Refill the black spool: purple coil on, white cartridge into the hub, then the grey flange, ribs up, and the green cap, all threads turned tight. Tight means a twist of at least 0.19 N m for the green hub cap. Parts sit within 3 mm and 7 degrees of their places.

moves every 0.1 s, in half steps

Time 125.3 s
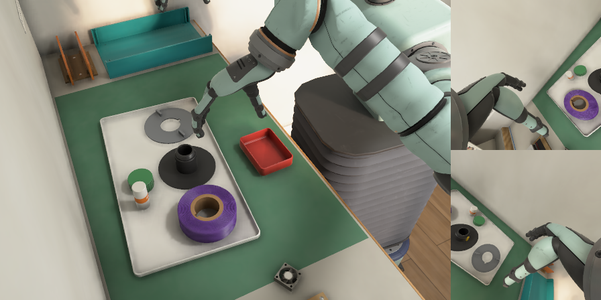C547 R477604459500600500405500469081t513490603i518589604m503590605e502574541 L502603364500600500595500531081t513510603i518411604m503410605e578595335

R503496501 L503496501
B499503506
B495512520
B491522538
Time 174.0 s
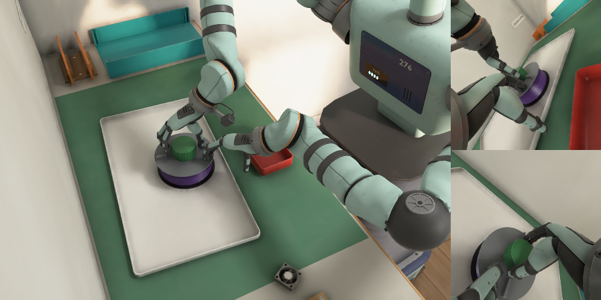C547 R474668415500600501403500477064t513501605i517578605m503578605e498582482 L500676409474596507593527474080t513507604i518414605m503414605e572630338

R501498504497392499500
R501498504498404501500e492524571
R501500504500416500500
R501500502501422497500
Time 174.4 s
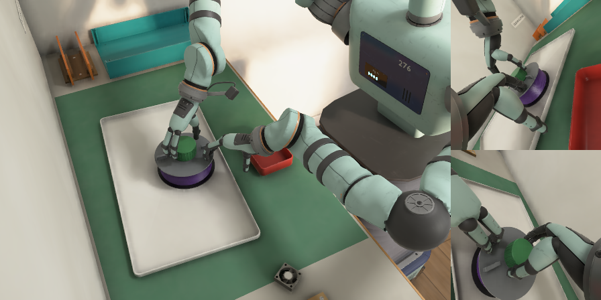C547 R475669416499600501443501418064t513501605i517578605m503578605e496587498 L500676410474596507593527475080t513507604i518414605m503414605e572631338

R498496501499428498500e489536528
R497498499497430499500e477576534
R497500503499426498500e477594530
R498500505500410500500
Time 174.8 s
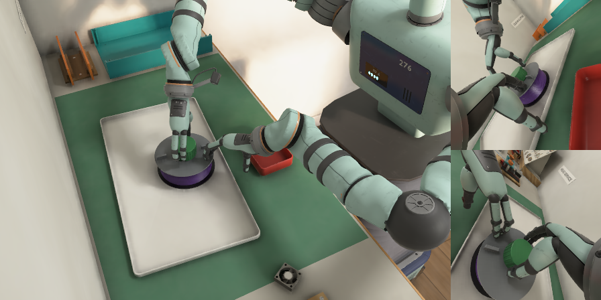C547 R475668416500600501495501400064t513501605i517578605m503578605e493599505 L500676410474596507593527474080t513507604i518414605m503414605e572631338

R500498504499396498500t500502500i500496500m500497500 Lm501509502
R502498499497390499500t500508500i500495500m500495500
R504498499497400499500t500504500i500495500e486566435
R502498499500440500500t500503500i500495500m500495500
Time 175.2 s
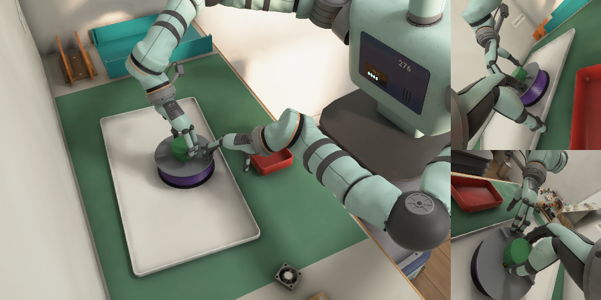C547 R475668416500600500567500425055t513506605i517573605m503574605e489615496 L499676409474596507593527475080t513507604i518414605m504415605e572631338

Rt500498500i500495500m500495500
Rt500506500m500498500
R503498501500510500500t501519498i500488499m500495499e500510504
R500500500500550500500t502530494i500481497m501491498e504510539 Lm500509501
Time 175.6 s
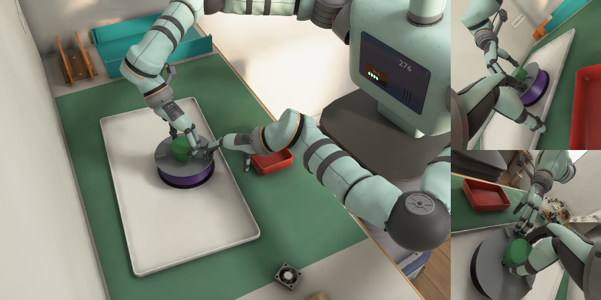C547 R475668416500600500571500429051t513507605i517570605m503571605e489617495 L500676409474596507593527475080t513507604i518414605m504414606e572631338

R500500500502592499500t502531494i500480497m501490498
R502498499500608500500t502532493i499478496m500487498
R501500497501608502500t502528494i499480497m500488498
R499500498500602500500t502523496i499483498m500491499
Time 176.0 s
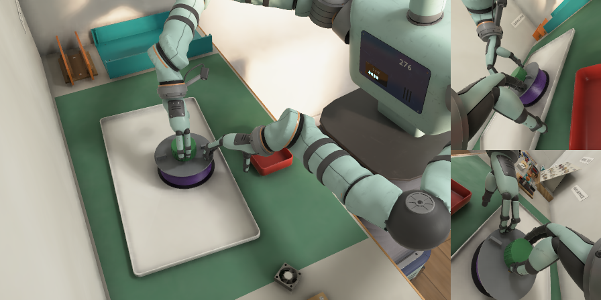C547 R475669416500600501504501400049t513509605i518570605m503571605e491610507 L500676410474596506593527475080t513507604i518414605m503414605e572630338

R501500497498598501500t502517498i499487499m500493499
R501500497500598500500t501513498i499490499m500494499
R499498498500598500500t501511499i499491499m500495499
R499498498498602501500t502510499i499492499
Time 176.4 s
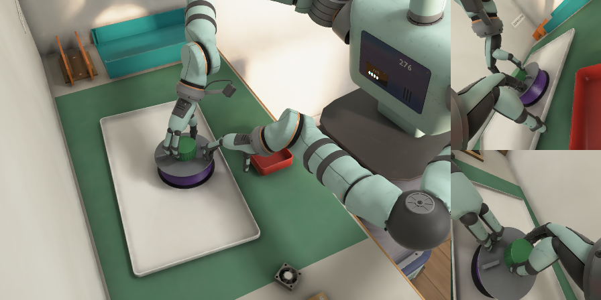C547 R475669416501600501435501424050t513508604i518570605m503571605e492603505 L499676409474596507593527474080t513507604i518414605m503414605e572630338

R499498498501608502500t502512499i499491499
R499498498501610502500t502516498i500489499m500494499e498472403
R499498498503610501500t502519498i500487499m500493499
R499498498502610499500e517460387
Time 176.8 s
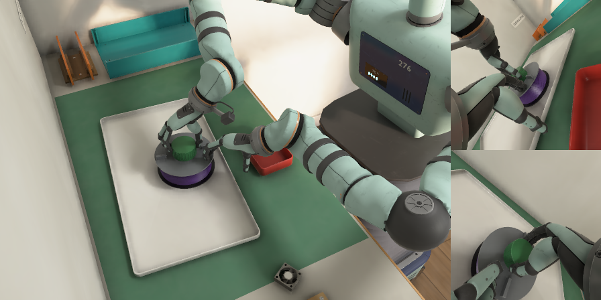C547 R474669416500600499400500495050t513508604i518570605m503571605e491598487 L500676410474596507593527474080t513507604i518414605m503414605e572631338

R498498501503610501500
R501500502504606500500e539456387
R503502501504600499500e572434368
R500498500502584499500t501511500i499493500m500496500e584436377
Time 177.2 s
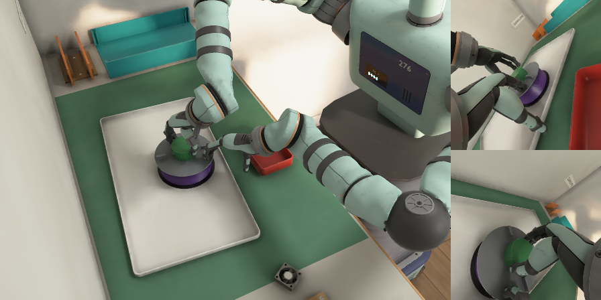C547 R474669416501600500426500568050t514507604i518570605m503570605e501586462 L500676410474596507593527474080t513507604i518414605m503414605e572631338

R499494498501546502500t499502500i500499500m500499500
Rt499499500i500501500m500501500
R501496502t500498500i500501500m500501500
R501496502500484500500t500498500i500501500m500502500
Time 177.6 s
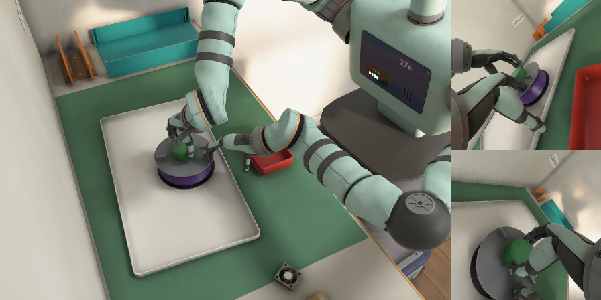C547 R474669416500600500441500581054t513505604i518571605m503572605e507582454 L500676409474596507593527474080t513507604i518414605m503414605e572630338

R500496500500442500500t500498500i500502500m500503500
R502498499499406498500t500495500i500506500m500505500
R503498501499392498500t500496500
R503498501500390500500t500498500
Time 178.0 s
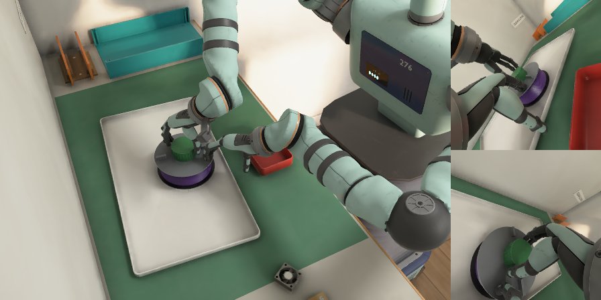C547 R474669415500600500406500533063t513501605i518576605m503576605e503580467 L500676409474596507593527474080t513507604i518414605m503414605e572630338

R503498501500390500500
R503500501499390498500e469530606
R503500501499390498500
R503498503498396501500e487528586
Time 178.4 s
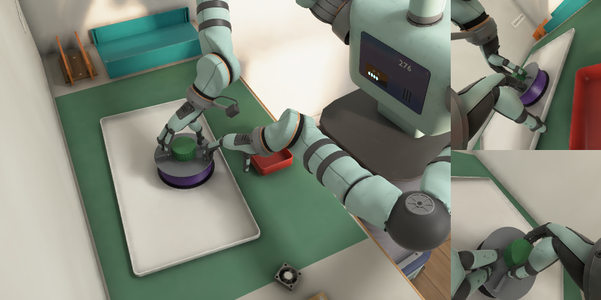C547 R475669415500600501412501452064t513501605i518577605m503577605e496585490 L500676409474596507593527475080t513507604i518414605m503414605e572631338

R501498504498408501500
R501500504499416498500
R501498502499422498500e496516525
R497498499500428500500e485548529
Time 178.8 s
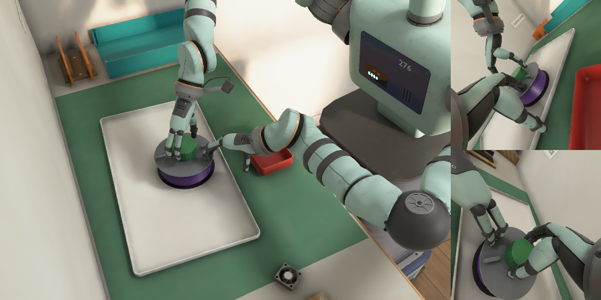C547 R475669416500600501460501408064t513501605i518577605m503577605e496588500 L500676409474596507593527475080t513507604i518414605m503414605e572631338

R497500499500432500500e475584535
R499500503499422498500
R500498504499406498500
R501496502499394498500t500505500i500495500m501495500 Lm501510502
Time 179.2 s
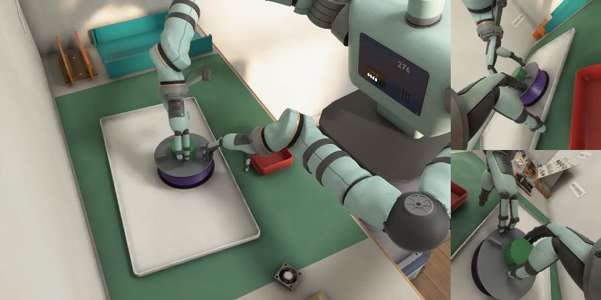C547 R474669416499600501519501402064t513501605i518577605m503577605e491605504 L499676410474596507593527475080t513507604i518414605m503414605e572631338

R504496500499388498500e483570438
R502496499497410499500t500505500i500495500m500495500e488566438
R502500499498454501500t500505500i500495500m500495500
Rt500505500m500499500
